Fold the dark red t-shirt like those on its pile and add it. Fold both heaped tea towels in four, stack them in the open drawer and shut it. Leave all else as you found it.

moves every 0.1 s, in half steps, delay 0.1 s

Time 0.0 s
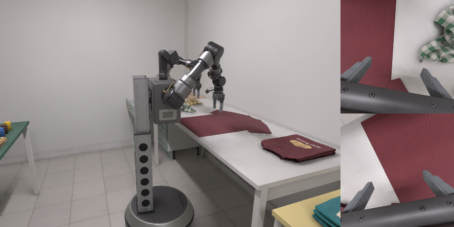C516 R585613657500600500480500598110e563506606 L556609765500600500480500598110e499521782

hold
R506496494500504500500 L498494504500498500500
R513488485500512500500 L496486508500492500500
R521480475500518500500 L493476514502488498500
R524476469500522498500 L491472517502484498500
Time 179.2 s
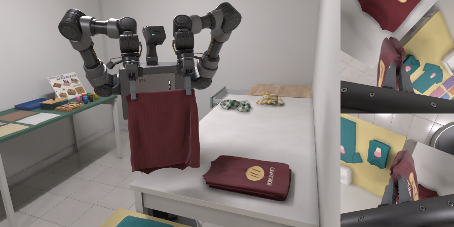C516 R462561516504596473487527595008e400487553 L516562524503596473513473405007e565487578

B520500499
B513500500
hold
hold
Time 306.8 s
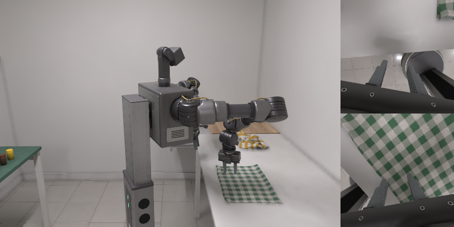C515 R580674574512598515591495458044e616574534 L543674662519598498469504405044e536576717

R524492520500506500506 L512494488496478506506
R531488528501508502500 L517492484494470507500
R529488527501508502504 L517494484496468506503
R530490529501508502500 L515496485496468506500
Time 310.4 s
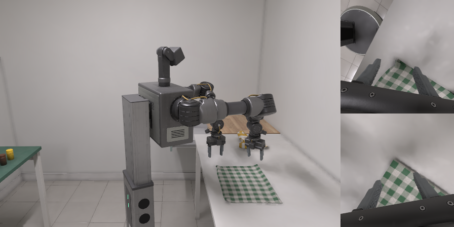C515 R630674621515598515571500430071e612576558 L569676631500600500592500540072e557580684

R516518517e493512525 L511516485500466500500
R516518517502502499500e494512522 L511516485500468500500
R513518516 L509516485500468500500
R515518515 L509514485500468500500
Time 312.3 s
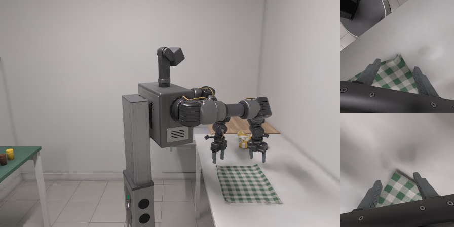C515 R635681626515598515570500429071e609581565 L573682626500600500571500570072e559587679

R498526501495500504500 L504524498
R500530500 L504528498
R497534499497500503500 L502530499
R499534498 L502530499
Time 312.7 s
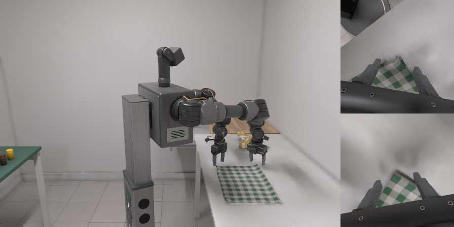C515 R635686626513598513570500429071e608586568 L573687626500600500571500570072e558591678

R500530500498500501500 L499528498
R500524500 L500524500
R499516503 L500518500
R500508500
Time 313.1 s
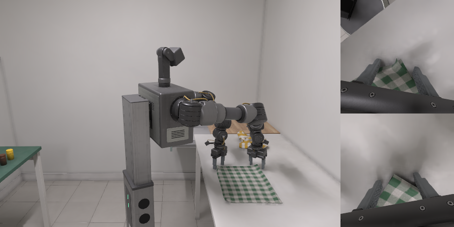C515 R635692626512599512570500429071e606590570 L573693626500600500571500570072e558594677

L499504498
hold
R499504498500500500492 L499504498500500500491
hold
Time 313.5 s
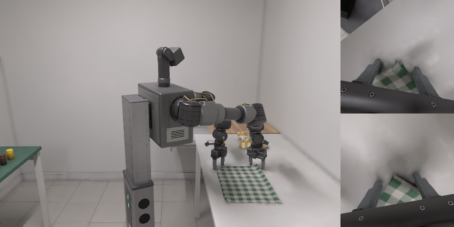C515 R634692626512599512570500429071e606590570 L573693626500600500571500570072e558595677

hold
hold
hold
hold
R500504500500500500491 L501504502500500500490
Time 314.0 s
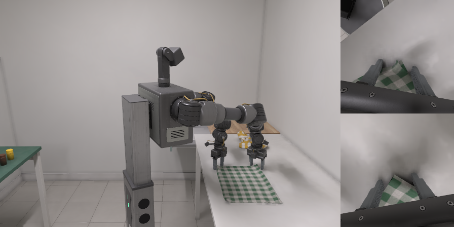C515 R634692626512598512570500429063e606590570 L573693626500600500571500570063e558595677

hold
hold
hold
R500504500498500501491 L500504500500500500492
hold
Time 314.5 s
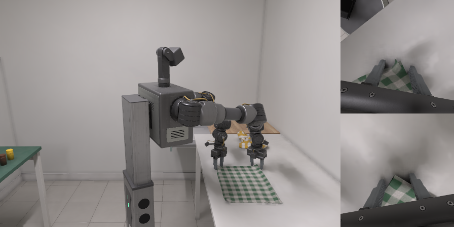C515 R634692626512598512570500429054e606590570 L573693626500600500571500570053e558595677

hold
hold
R502504499500500500490 L501504502500500500490
hold
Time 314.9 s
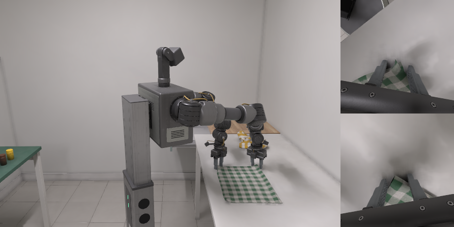C515 R634692626512599512570500429039e606590570 L573693626500600500571500570039e558595677

hold
hold
R502504499500500500492 L501504502500500500492
hold
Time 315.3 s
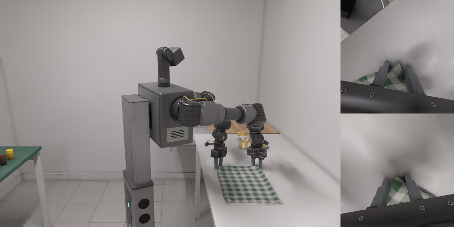C515 R634692626512599512570500429027e606590570 L573693626500600500571500570027e558595677

hold
hold
R502504499500500500491 L502504499500500500490
hold
hold
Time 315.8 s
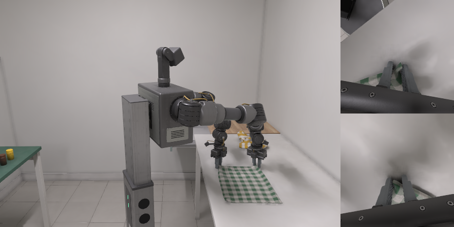C515 R634692626512599512570500429018e606590570 L573693626500600500572500570017e558595677

hold
R500504500500500500491 L502504499500498500493
hold
L501504502500500500497
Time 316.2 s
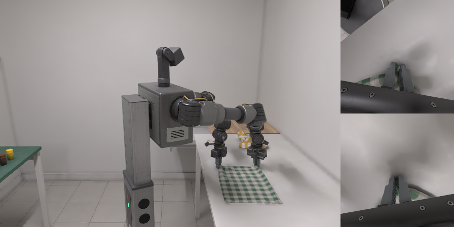C515 R634692626512599512570500429008e606590570 L573693626500600500571500570010e558595677

hold
R500504500500500500495 L501504502500500500495
hold
hold
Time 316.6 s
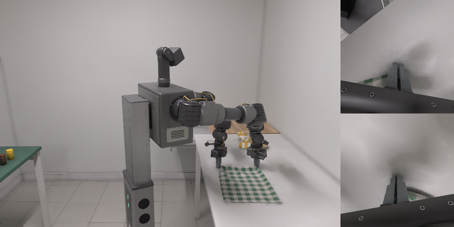C515 R634692626512598512570500429002e606590570 L573693626500600500571500570003e558595677

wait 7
R501490497 L501490497
R502474495 L500476496e505478496
R504458494 L501460493e507468495
R501454491 L501454491e507466495
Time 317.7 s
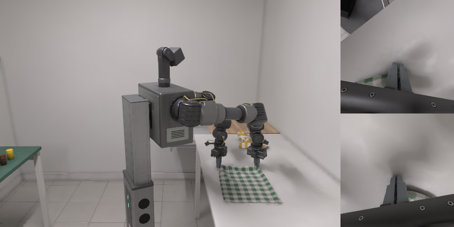C515 R634691626512599512570500429002e607588569 L574691626500600500571500570003e558593677

R502452488 L499452487e508466492
R503450486 L499450487
R503448486 L501448487
R503446486 L503446486
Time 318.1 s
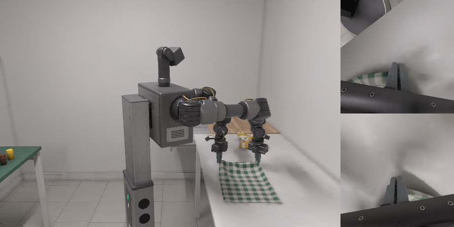C515 R635680623512598512570500429002e610579563 L574680623500600500571500570003e560584676

R502444484 L501446482e508448483
R501446482502500499500 L501446482
R502446480 L500446480e506438482
R502452480503500501500 L500450480
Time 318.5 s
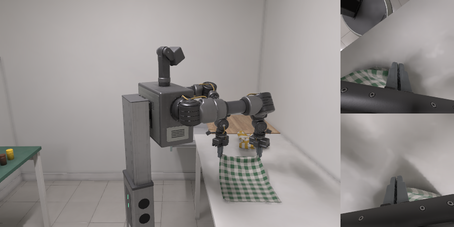C515 R635670620513598513570500429002e611573559 L574671620500600500571500570003e561576674

R504452483503500501500 L501452482
R503458481503500501500 L501456482e500456480
R502460484 L502460484e499444477
R503466486502500499500 L500466485
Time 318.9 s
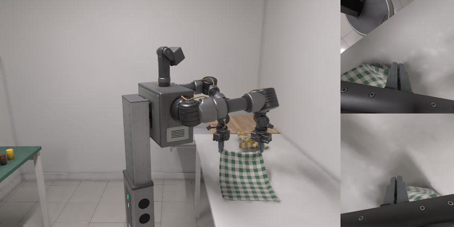C515 R635660616512598515570502429002e613565551 L575660616500600500571500570003e561564669

R501478491 L500478489
hold
hold
hold
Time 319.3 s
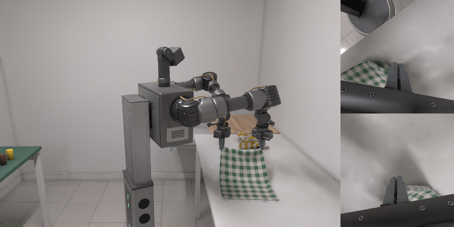C515 R636656614513598515570502429002e613563549 L575656614500600500571500570003e561561668

hold
hold
hold
hold
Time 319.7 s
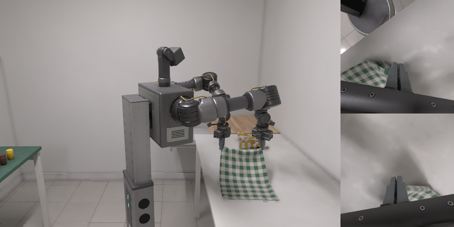C515 R636656614512598515570502429002e613563550 L575657615500600500571500570003e561561668

R504476500498508501500 L502476504501498497500
R508452499498516501500 L503452507504494494500
R512432497498522501500 L504434509505492491500
R508432494496522502500 L504432509504492489500e483432501
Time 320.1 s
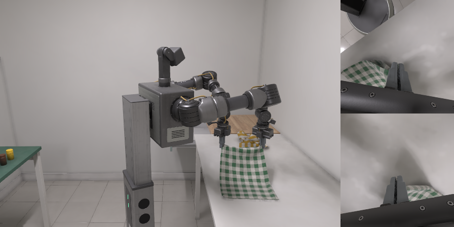C515 R637652614513598514566502425002e612561550 L575652615502600501570498572003e560558668

R510430493496524502500 L505430511502492490500e477418497
R511430495498526501500 L507430512502492490500e474422496
R511430495498528501500 L506432515503492492500
R509430496497528499500 L507432517505494491500
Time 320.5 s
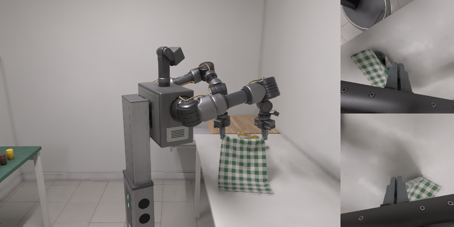C515 R638639613513599510553501415002e611553550 L577639617509600503565491575003e556543668

R507430495499530498500e483450505 L508432518505496491500
R504432494502530499500e479442502 L507434521503496492500
R503434492504532498500e481446495 L507434521503498492500e468446512
R501438491506534498500e480450493 L508436523503500492500e459434505
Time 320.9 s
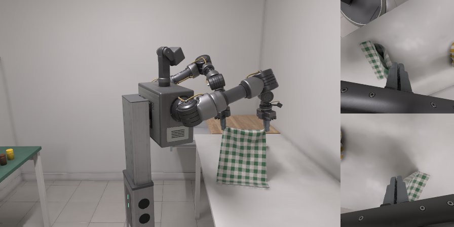C515 R640625612515599507535501407002e607543551 L578625621515599506562486577003e551533670

R498438490506534498500e480452489 L509438527504500494500e457436505
R497438488508534499500e482456484 L509438531504500494500
R496438491510536498500e481456482 L510438533504502494500
R494440492510538498500e479456481 L511440537504502494500
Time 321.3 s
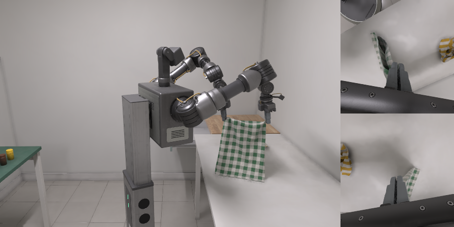C515 R639611610519598508510506401002e603532548 L580611627520598509561480577003e541520673

R493440490510538498500e481460480 L510442539502502495500
R492442491512538497500e480460478 L509442542504502494500
R492446491512538497500e478460479 L509446542504504494500
R492450491512538497500e481466480 L512448543504504494500
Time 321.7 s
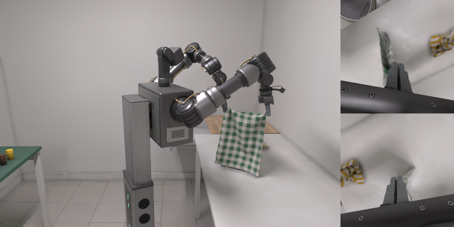C515 R638599608523597510484514402002e598523544 L582599635524597510562477575003e534514678

R490452491514540498500e485474480 L514452544505506496500e461470517
R489454496514540498500e482472484 L514456544505506496500e457464507
R489460496514538498500e477468488 L516460543505506496500e461470506
R486462497513538499500 L516462543507508495500
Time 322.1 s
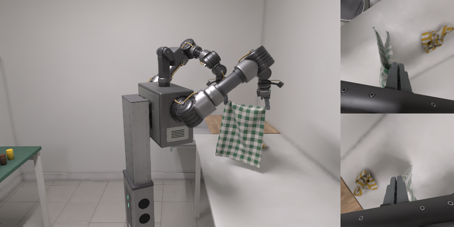C515 R636590607528595512459523412002e595517540 L585590643528595512564473572003e526508681

R482464499513538501500 L520464546508514494500
R478466501515538500500e483478490 L523466549509520496500
R476470499515538500500e475470487 L528468551510524498500
R473472498515538500500 L530470550513526499500
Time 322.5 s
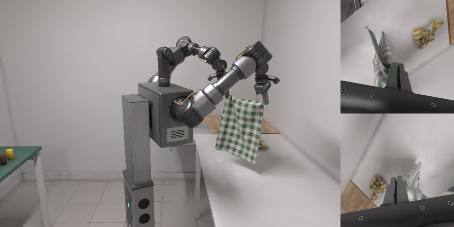C515 R632583607531594514438531428002e591513538 L590583652531594513570468563003e522506684

R470472500515538500500 L529472548514530498500
R469474498515538500500e480480489 L530474546514532498500
R469478498516536502500e475474491 L533478540515532500500
R469480498516534502500e476476491 L533482536515530500500
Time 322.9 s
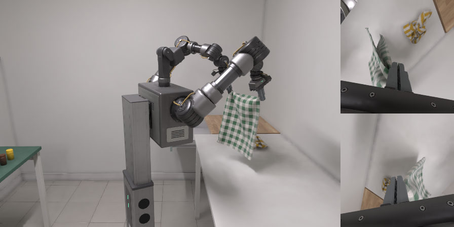C515 R627578607535592515422538450002e587508536 L596578662535592515581462544003e520505686

R467484499514534503500 L532484530515530500500
R469488498514534503500 L533486525513530501500
R470488502514534503500 L534488523514528503500
R471490504514532503500e484484498 L535490520513528501500
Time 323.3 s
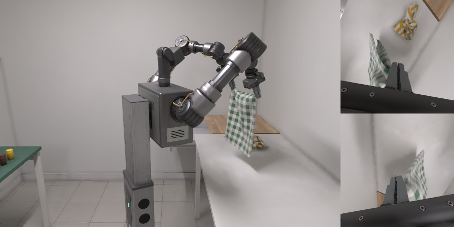C515 R621575607538591516413541471002e585506535 L602575667537591516588460525003e521505685

R468490507515532504500e475478502 L533490516513526501500
R467490510515530504500e476480504 L533490516513526501500
R466490512514530503500 L532492514514526503500
R468492512514528503500 L534492514514528503500
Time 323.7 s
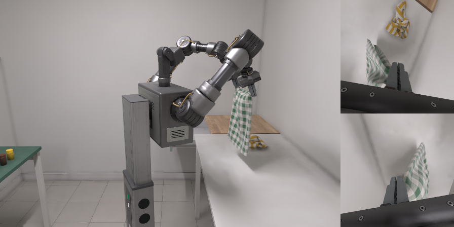C515 R614573608539590517409540498002e580502536 L610573671539590517591460502003e524506681

R471496513512526503500 L535494511512526503500
R471496513512526503500 L534496509512526503500
R471496513512526503500 L534496507512526502500
R469496513512524503500 L531496506512524502500
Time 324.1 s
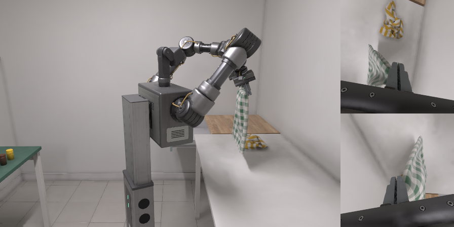C515 R608572611541589518409538519002e578501538 L616572673540590518591463482003e528507677

R471496513511522504500 L530496504512522502500e522514486
R474498511509520505500 L528498503512520502500e525518492
R483500507505512502500 L518500501507514501500
R494500502503506501500
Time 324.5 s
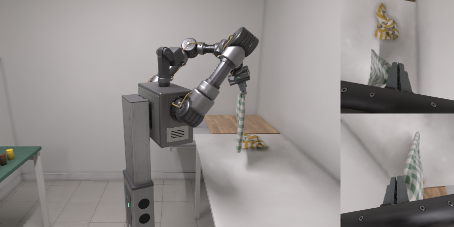C515 R603571614541589518412534534002e577501540 L622572674542589518588466466003e532510675

hold
R497498499
L500498500
hold
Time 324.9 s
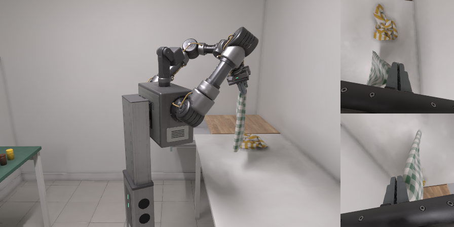C515 R602571614542589518413534536002e577501541 L622572673542589518587466465003e532510675

hold
hold
hold
hold
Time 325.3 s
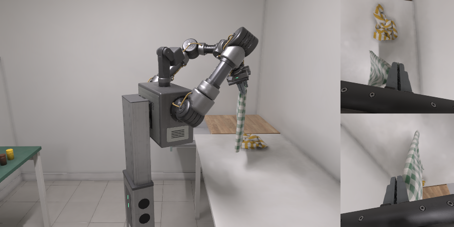C515 R602572614542589518413534535002e577501541 L623572674542589518587466465003e532510675

hold
hold
hold
hold
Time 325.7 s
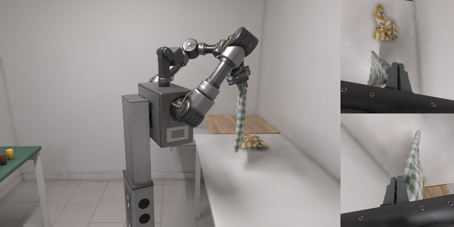C515 R602572614542589518413534535002e577501541 L623571674542589518587466465003e532510675

hold
hold
hold
hold
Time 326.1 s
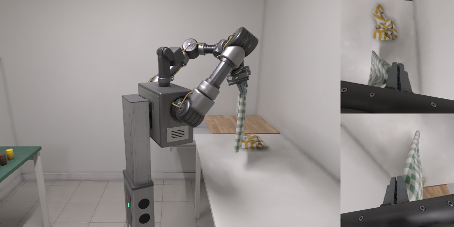C515 R602572614542589518413534535002e577501541 L623571674542589518587466465003e532510675

hold
hold
hold
hold
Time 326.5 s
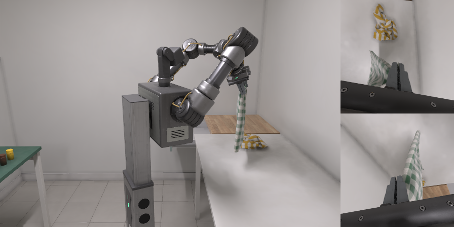C515 R602572614542589518413534535002e577501541 L623571674542589518587466465003e532510675

hold
hold
hold
hold
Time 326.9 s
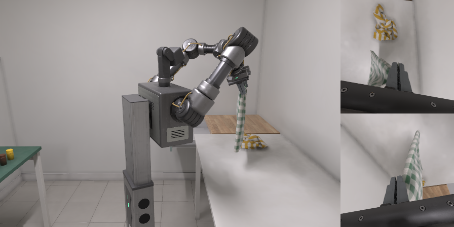C515 R602572614542589518413534535002e577501541 L623571674542589518587466465003e532510675

hold
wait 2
B500500501
B500500505
B500500512
